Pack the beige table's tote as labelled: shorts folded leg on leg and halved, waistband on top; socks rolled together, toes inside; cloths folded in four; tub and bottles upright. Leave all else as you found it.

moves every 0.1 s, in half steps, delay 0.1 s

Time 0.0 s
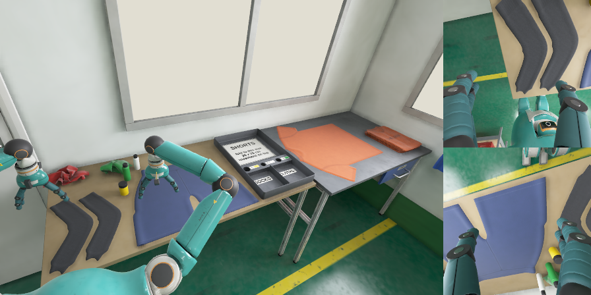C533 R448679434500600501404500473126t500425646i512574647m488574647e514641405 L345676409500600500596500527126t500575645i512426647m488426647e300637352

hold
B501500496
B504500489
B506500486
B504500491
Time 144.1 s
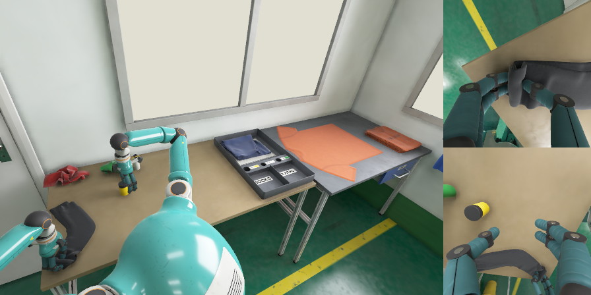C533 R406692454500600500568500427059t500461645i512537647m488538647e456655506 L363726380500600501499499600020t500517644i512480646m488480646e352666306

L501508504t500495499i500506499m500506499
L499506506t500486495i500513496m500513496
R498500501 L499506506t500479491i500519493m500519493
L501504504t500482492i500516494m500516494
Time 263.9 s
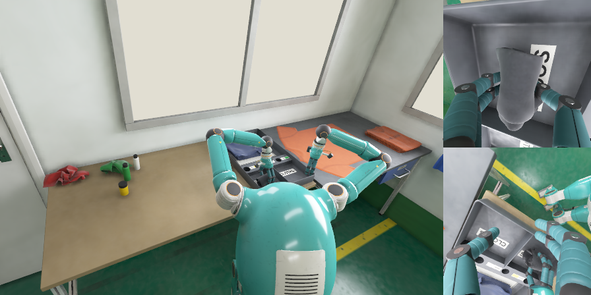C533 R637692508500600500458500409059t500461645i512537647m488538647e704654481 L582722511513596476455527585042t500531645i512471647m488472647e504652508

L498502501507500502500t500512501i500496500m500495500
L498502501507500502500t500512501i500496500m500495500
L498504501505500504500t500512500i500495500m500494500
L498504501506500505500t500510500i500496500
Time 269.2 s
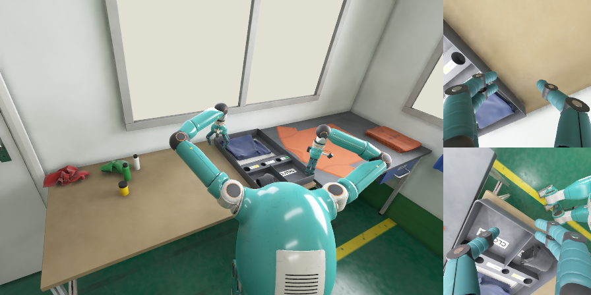C533 R637692508500600500458500409059t500461645i512537647m488538647e704654481 L504684542499599511401497511065t500542645i512459647m488459647e463645477

L427500549506476501500t500495500i500503500m500503500
L431500545506476501500t500499500i500501500m500501500e504500505
L449500535504482502500
L469498522503490500500
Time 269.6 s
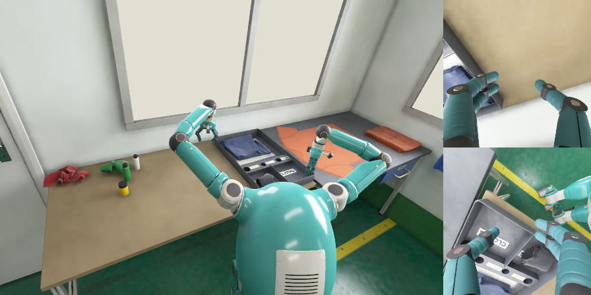C533 R637692508500600500458500409059t500461645i512537647m488538647e704654481 L489684552497599513400498493059t500538645i512462647m488462647e464645478

L485500511
L497500502501498502500
hold
hold
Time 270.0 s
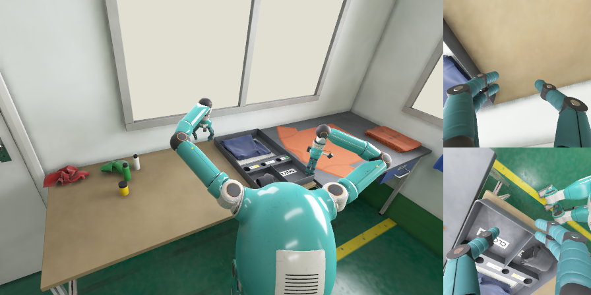C533 R637692508500600500458500409059t500461645i512537647m488538647e704654481 L486684555496599513401497490060t500539645i512462647m488462647e464645479

hold
B500501500
B499503501
B499506502
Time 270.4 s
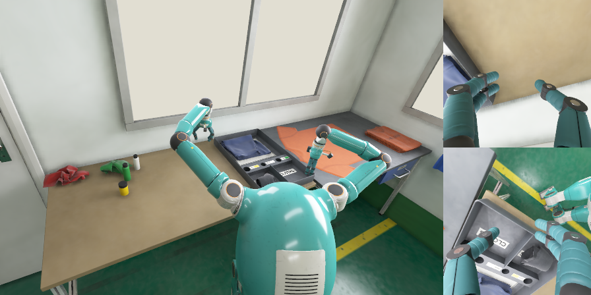C533 R637692508500600500458500409059t500461645i512537647m488538647e703654481 L486684554496599513401497490060t500539645i512462647m488462647e463645479

B498509502
B498511502
B497513503
B496515504
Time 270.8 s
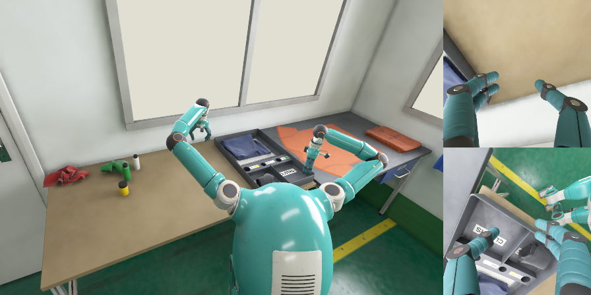C533 R631692507500600500459500409059t500461645i512537647m488538647e698654481 L480684552496599513401497489060t500539645i512462647m488462647e458645476

B496517504
B496520505
B495522505
B495524506
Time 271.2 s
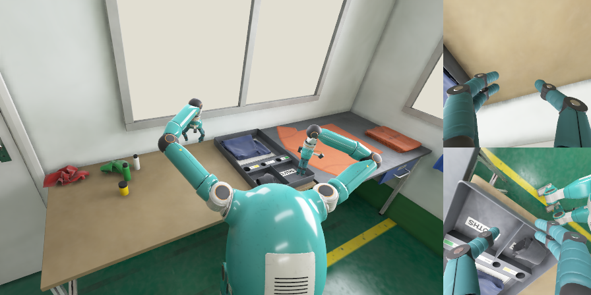C533 R622692505500600500460500408059t500461645i512537647m488538647e689654480 L469684548496599513401497488060t500539645i512462647m488462647e449645472

B495526506
L498500501 B494527506
B493529507
B493531508
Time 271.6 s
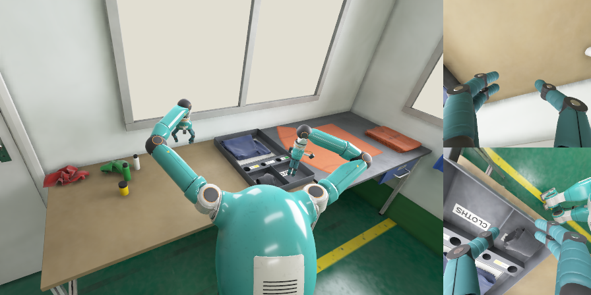C533 R606692502500600500462500407059t500461645i512537647m488538647e675654479 L452684542495599513401497485060t500539645i512462647m488462647e436645466

B493532508
B493533508
B492534508
B492536508
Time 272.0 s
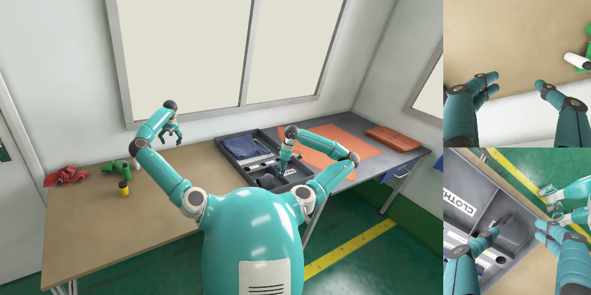C533 R589692498500600500465500406059t500461645i512537647m488538647e659654477 L434684534495599513402497483060t500539645i512462647m488462647e420645458

B492537509
B492538509
B491538509
B491538509
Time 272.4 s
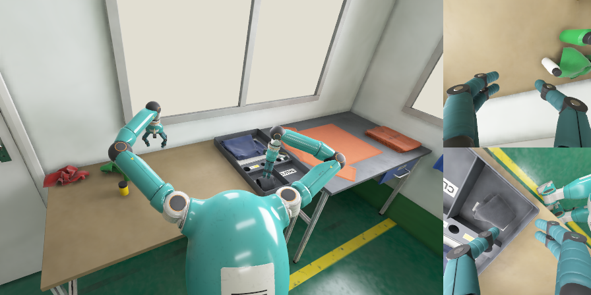C533 R570692494500600500467500405059t500461645i512537647m488538647e641654474 L414684525495599513402497480060t500539645i512462647m488462647e402645449

B491539510
B491539510
B491539509
B491540509
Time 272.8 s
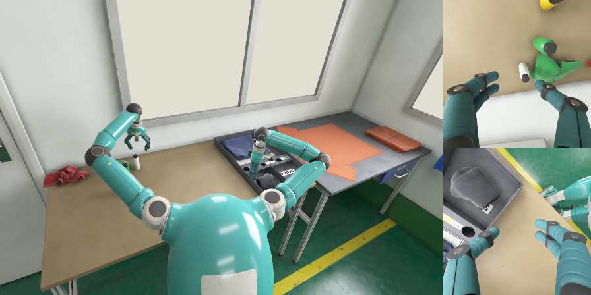C533 R550692488500600500470500405059t500461645i512537647m488538647e622654471 L394684515494599513403497477060t500539645i512462647m488462647e384645439

B492539509
B492539510
B491538510
B491537509
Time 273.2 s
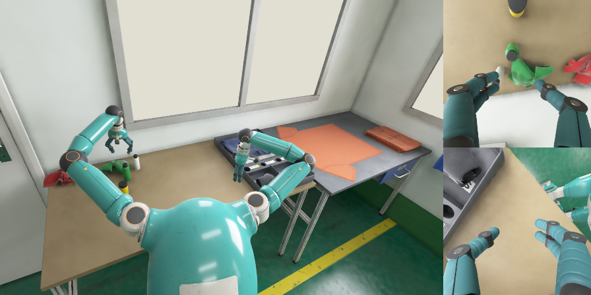C533 R531692482500600500473500404059t500461645i512537647m488538647e603654467 L374684505494599513403497474060t500539645i512462647m488462647e366645428

B492536508
B492536508
B492535508
B493534508
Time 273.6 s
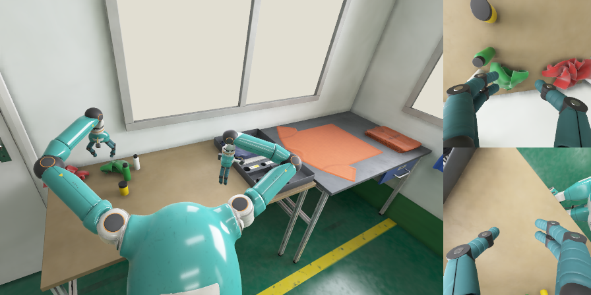C533 R516692477500600500475500403059t500461645i512537647m488538647e586654463 L358684496494599513404497472060t500539645i512462647m488462647e350645418

B493532508
B493531508
B494529507
B494527507
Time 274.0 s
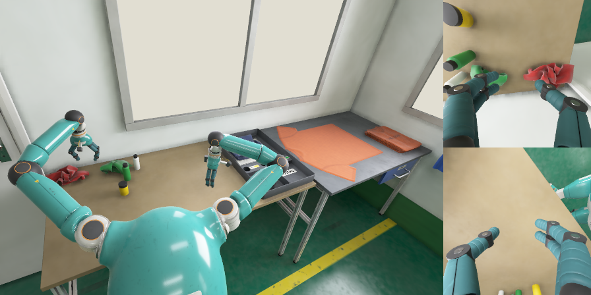C533 R499692471500600500478500402059t500461645i512537647m488538647e571654459 L341684486493599512405497470060t500539645i512462647m488462647e336645409

B494526506
B495524506
B495522505
B496519505
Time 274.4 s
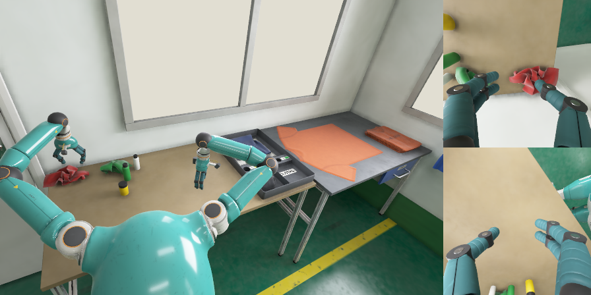C533 R488692467500600500479500402059t500461645i512537647m488538647e560654456 L330684480493599512405497468060t500539645i512462647m488462647e326645401

B496517504
B497515504
B497513503
B497511502
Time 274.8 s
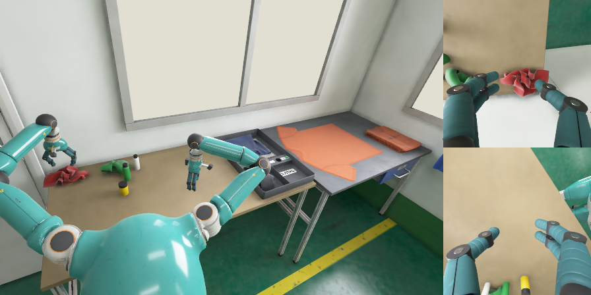C533 R481692464500600500481500402059t500461645i512537647m488538647e552654454 L323684475493599512406497467060t500539645i512462647m488462647e319645396

B498509502
B499506502
B499504501
hold
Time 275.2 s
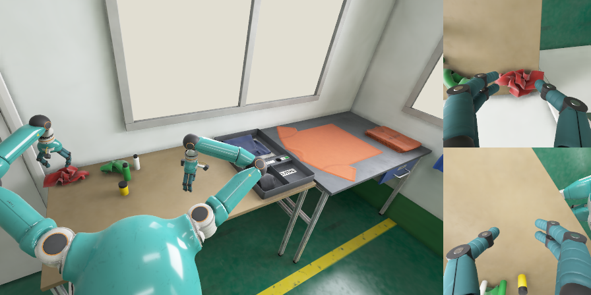C533 R478692463500600500481500402059t500461645i512537647m488538647e549654453 L320684473493599512406497467060t500539645i512462647m488462647e316645394

hold
hold
hold
hold
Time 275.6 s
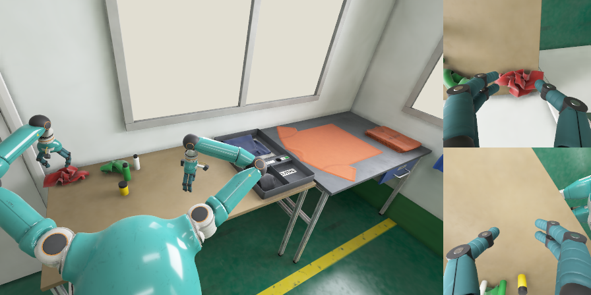C533 R478692463500600500481500402059t500461645i512537647m488538647e549654453 L320684473493599512406497467060t500539645i512462647m488462647e316645394

L497502500i500501500
L489506498503496498500
L477514499506494495500t500499500
L462524498508490494500i500501500m500501500
L452530498512486493500t500499500
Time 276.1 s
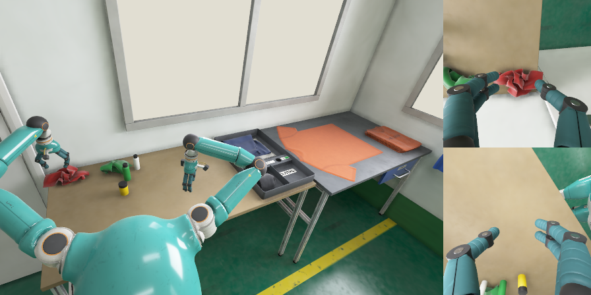C533 R478692463500600500481500402059t500461645i512537647m488538647e549654453 L316686473495599515407501464059t500538645i512462647m488462647e314648391

L448534501514486492500t500496500i500503500m500503500
L451534501513486491500t500499500i500502500
L454536504513484491500t500496500i500503500m500503500
L453540507512484493500t500499500i500501500m500501500
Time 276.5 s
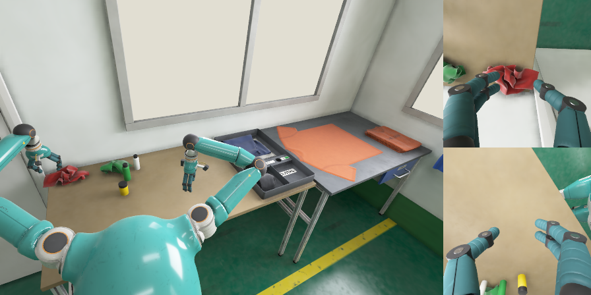C533 R478692463500600500481500402059t500461645i512537647m488538647e549654453 L305693473499597524412511454055t500536645i512464647m488464647e311652386

L454540509511488495500m500501500
L456540507509490496500t500499500i500501500
L458542511t500499500m500502500
L461544514502500499500m500501500
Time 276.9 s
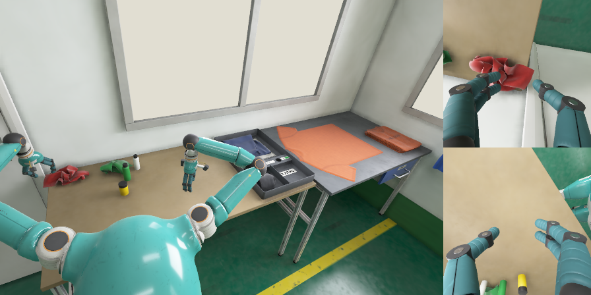C533 R478692463500600500481500402059t500461645i512537647m488538647e549654453 L295702475501595531417518447053t500535645i512465647m488465647e309656385

L463544517t500496499i500503499m500503499
L465542516t500499500i500502500m500501500
L475532513i500501500m500501500
L484520509
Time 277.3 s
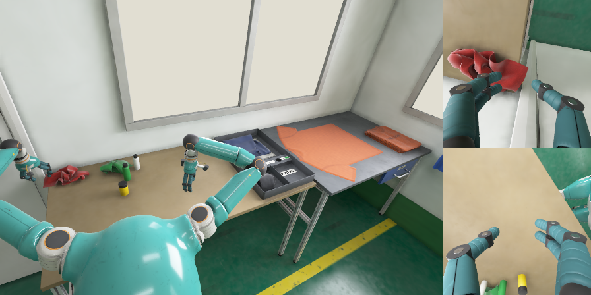C533 R478692463500600500481500402059t500461645i512537647m488538647e549654453 L287712479502595531417519447049t500533645i512467647m488467647e310660390

L494508505t500501500
hold
hold
L498508501502500499500
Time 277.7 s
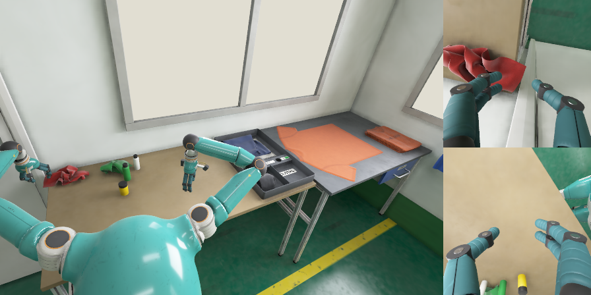C533 R478692463500600500481500402059t500461645i512537647m488538647e549654453 L286713480502595531417519448050t500534645i512467647m488467647e310660391

L498518501503500498500
L497522500504502495500
L497520500504504495500
L497520502502502496500
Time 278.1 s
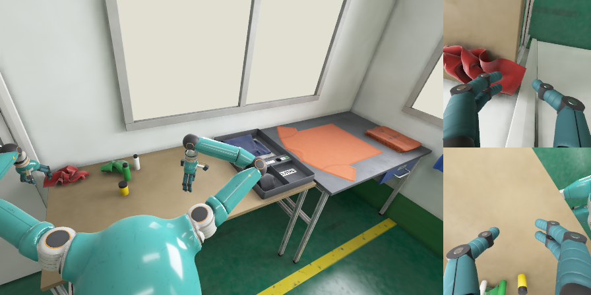C533 R478692463500600500481500402059t500461645i512537647m488538647e549654453 L286717480504594533417522449050t500534645i512467647m488467647e309662391

L498520501502502496500
L498522501504502495500
L497520502504502495500e500506500
L497520502502502496500e501506504
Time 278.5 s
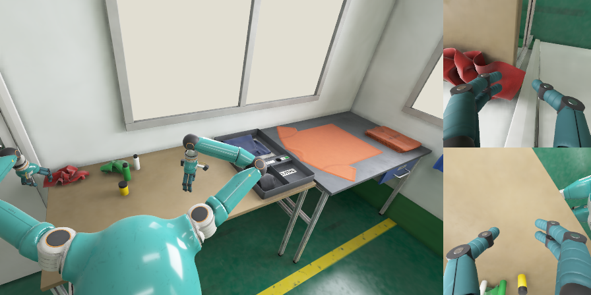C533 R478692463500600500481500402059t500461645i512537647m488538647e549654453 L286722481508593535417526451050t500534645i512467647m488467647e309665391

L498520501502504496500e501506502
L498522501504504495500
L498520501504502495500t500498500i500503500m500503500
L501512502504500495500t500496500
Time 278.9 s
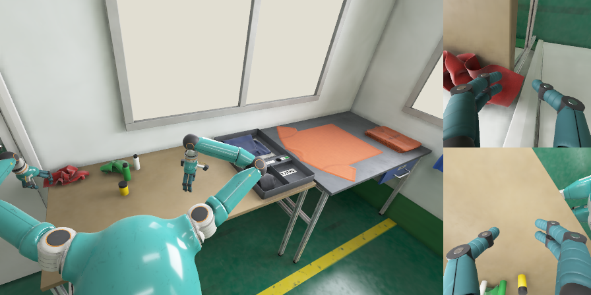C533 R478692463500600500481500402059t500461645i512537647m488538647e549654453 L285726481512592537417530453050t500534645i512467647m488467647e309667392

L502504503505500494500t500497500i500503500m500503500
L501500502504500492500t500496499i500504499m500504499
L503500500504500492500t500489497i500509498m500509498
L504502502504500492500t500499500i500501500m500501500
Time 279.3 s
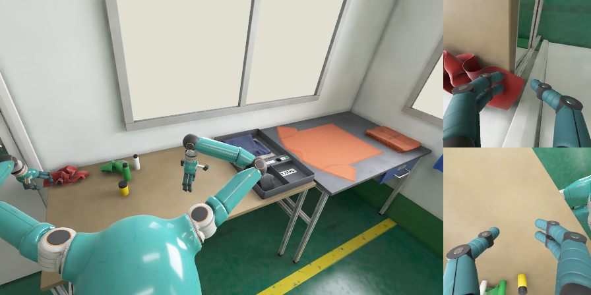C533 R478692463500600500481500402059t500461645i512537647m488538647e549654453 L286727482518590540419537454039t500528644i512472646m488472646e309668392

L504502502504500492500t500493499i500505499m500505499
L505500504504500492500t500501502i500501501m500501501
L504500502505500494500t500497500i500503500m500503500
L504502502506500491500t500490498i500508499m500508499
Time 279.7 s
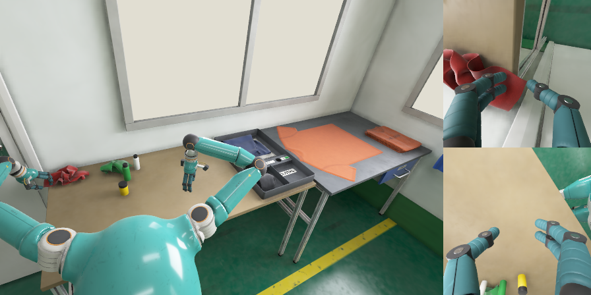C533 R478692463500600500481500402059t500461645i512537647m488538647e549654453 L287727482523588543421542456032t500524645i512475646m488475646e308669391

L504502502506500491500t500497501i500504501m500504501
L504500502504500492500t500498501i500503501m500503501
L503500500t500500501i500501500m500501500
L504498502496500508500t500489496i500509497m500509497
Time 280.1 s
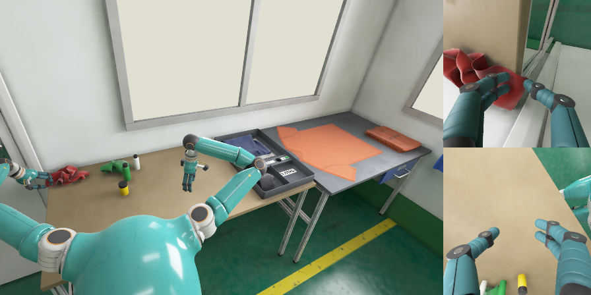C533 R478692463500600500481500402059t500461645i512537647m488538647e549654453 L288727483528585546424548457024t500520645i512480647m488480647e308670391

L505494504490500520500t500480492i500515495m500515495
L505494504484500526500t500480492i500515495m500515495
L505494504483500527500i500512496m500511496
L505494504483500527500t500494499i500507499m500507499
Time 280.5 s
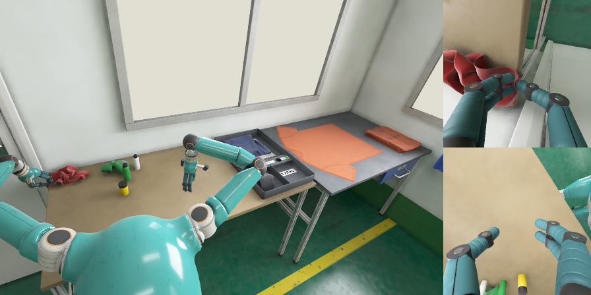C533 R478692463500600500481500402059t500461645i512537647m488538647e549654453 L289726483514591538418532454000t500504639i512492643m488491643e309666393

L504494502483500527500t500500501i500502500m500503500
L505494504486500528500t500501502i500501501m500502501
L505494504486500525500t500498500i500503499m500504499
L507496502489500515500t500496499i500504499m500505498
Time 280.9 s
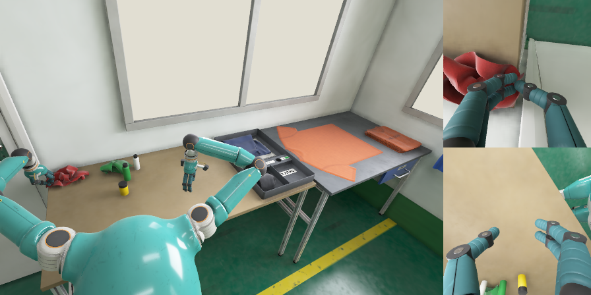C533 R478692463500600500481500402059t500461645i512537647m488538647e549654453 L289725484495596527413509451000t500505641i512492644m488492644e311662396

L507498502496500505500t500493497i500507498m500507497
L505500504t500488494i500511496m500512495
L505500504t500487493i500512495m500513494
Lt500486492i500512494m500514494
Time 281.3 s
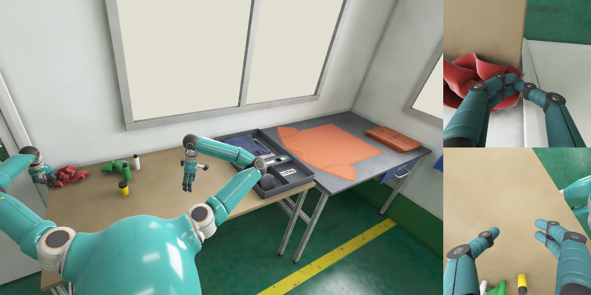C533 R478692463500600500481500402059t500461645i512537647m488538647e549654453 L290725484490596524413503451000t500504641i512494644m488492644e312662397

Li500512494
hold
Lt500486492
hold
hold
Li500512494
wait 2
L500488500
L503476500
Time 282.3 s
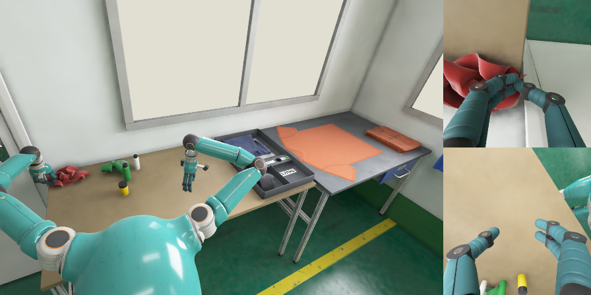C533 R478692463500600500481500402059t500461645i512537647m488538647e549654453 L290725484490597524413504451000t500503641i512494644m488493645e312662397

L504462499
L506452498498502501500
L508448497
L512448496500502500500
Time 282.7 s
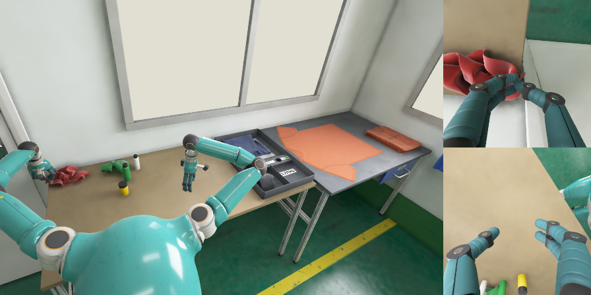C533 R478692463500600500481500402059t500461645i512537647m488538647e549654453 L291716484490597524412503452000t500503641i512494644m488493645e313658397

L514450495
L514450495503502500500e503476488
L515452494504504502500
L519450491504506502500
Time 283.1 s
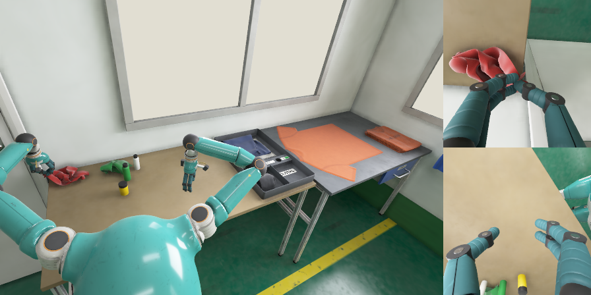C533 R478692463500600500481500402059t500461645i512537647m488538647e549655453 L294704483490596526412503453000t500503641i512494644m488493645e313654394

L520452490
L521454487502504503500
L523456488504504502500
L525456487504504502500
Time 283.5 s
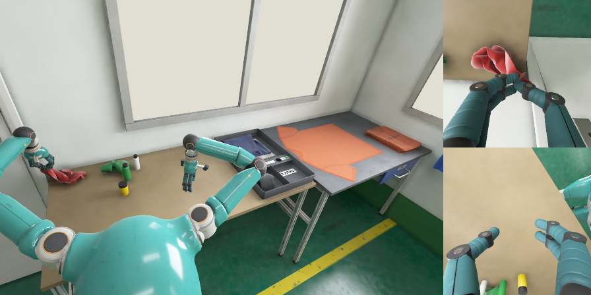C533 R478692463500600500481500402059t500461645i512537647m488538647e549655453 L299694480489595529410503457000t500503641i512494644m488493645e313651390

L525456484503504500500
L527456486503504500500
L528458487504506502500
L528460484505506504500
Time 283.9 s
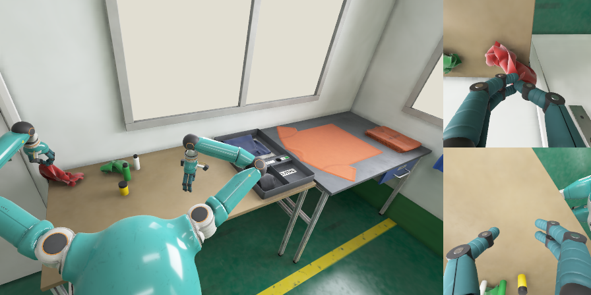C533 R478692463500600500481500402059t500461645i512537647m488538647e549655453 L306683477489594532408503460000t500503641i512494644m488493645e312648386

L529460482507506502500
L530460483507508502500
L531462482505508504500
L533464481505506504500
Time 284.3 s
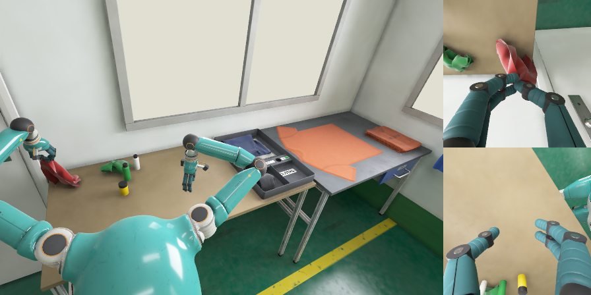C533 R478692463500600500481500402059t500461645i512537647m488538647e549655453 L311675473488592537406502465000t500503641i512494644m488493645e312647381

L533464478507506502500
L533468478507508502500
L535468480507508502500
L536468478505508504500
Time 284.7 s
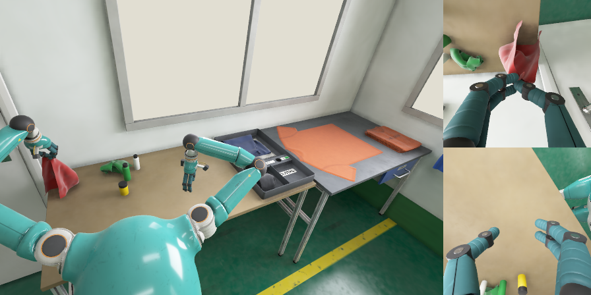C533 R478692463500600500481500402059t500461645i512537647m488538647e549655453 L319668468488590543405501470000t500503641i512494644m488493645e311646377

L538468477505508504500e496504488
L533472478507506502500e496506491
L524482482504504502500
L517488490503504500500
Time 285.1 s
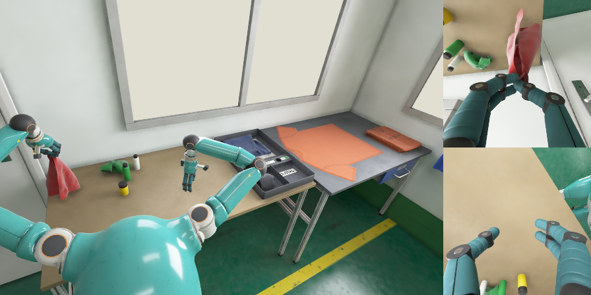C533 R478692463500600500481500402059t500461645i512537647m488538647e549654453 L326661463488587548403500475000t500503641i512494644m488493645e310646374

L509494496
hold
hold
hold
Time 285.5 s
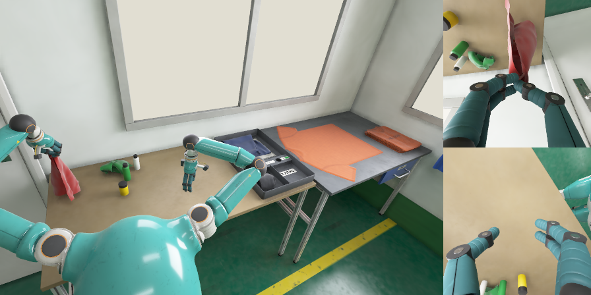C533 R478692463500600500481500402059t500461645i512537647m488538647e549654453 L328660462488587548403500476000t500503641i512494644m488493645e310646374

hold
hold
hold
hold
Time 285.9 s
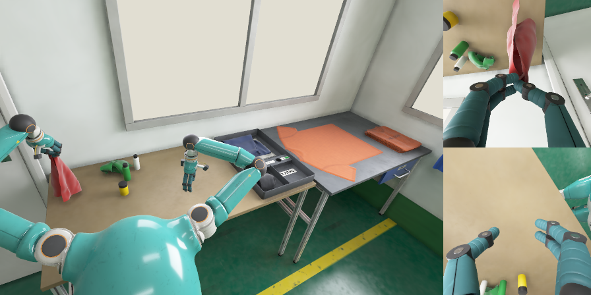C533 R478692463500600500481500402059t500461645i512537647m488538647e549654453 L328660463488587548403500476000t500503641i512494644m488493645e310646374

L500500500501500502500
hold
hold
hold
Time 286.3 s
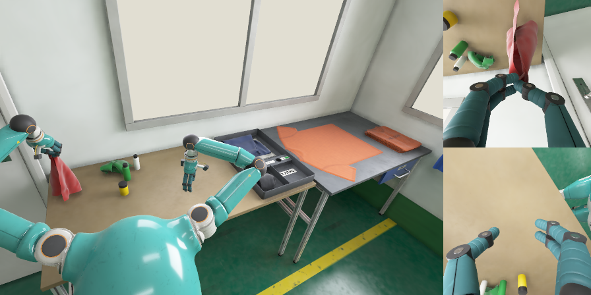C533 R478692463500600500481500402059t500461645i512537647m488538647e549654453 L328660463488586549403500476000t500503641i512494644m488493645e310646374

hold
hold
hold
hold
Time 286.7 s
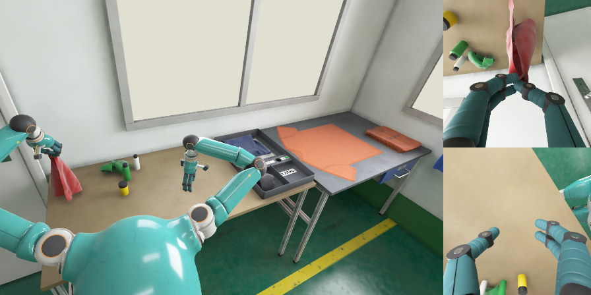C533 R478692463500600500481500402059t500461645i512537647m488538647e549654453 L328660463488586549403500476000t500503641i512494644m488493645e310646374

hold
hold
hold
hold
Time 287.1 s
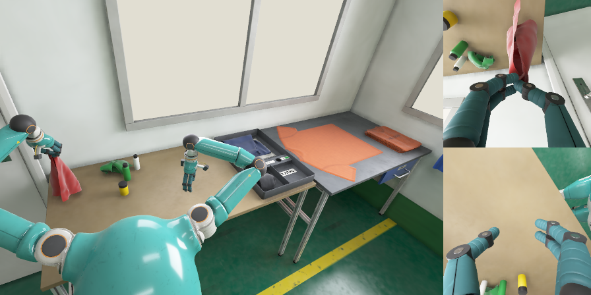C533 R478692463500600500481500402059t500461645i512537647m488538647e549654453 L328660463488586549403500476000t500503641i512494644m488493645e310646374

hold
hold
hold
hold
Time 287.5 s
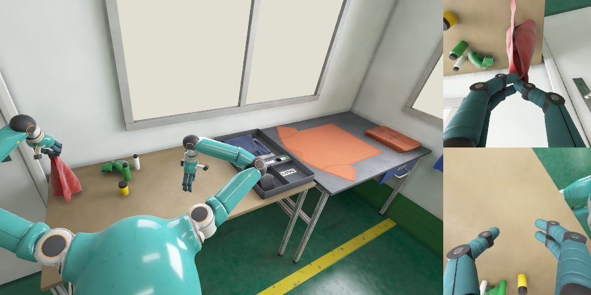C533 R478692463500600500481500402059t500461645i512537647m488538647e549654453 L328660463488586549403500476000t500503641i512494644m488493645e310646374

hold
hold
hold
hold
